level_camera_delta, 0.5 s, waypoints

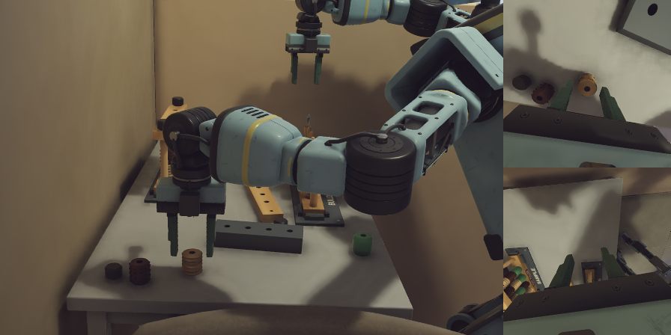R 153 283 1638, -1 100 0, 99 1 14, 50. L -89 459 948, 0 100 0, 100 0 -1, 50. Base. Camera 504, 1 31 95, 100 -3 0

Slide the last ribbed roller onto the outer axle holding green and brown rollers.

R500500500 L500504500500500500473 B500500500
